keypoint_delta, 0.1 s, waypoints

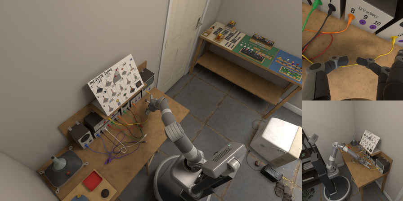R 66 1389 928, -38 85 37, 40 -20 89, 21, tips 0 -23 158, 30 125 157, 0 21 160, -30 122 159. Camera 1460, 6 81 59, 100 -7 0

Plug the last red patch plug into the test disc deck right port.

R499491491498501498502499505t500500500i500499500m500500500r500503497
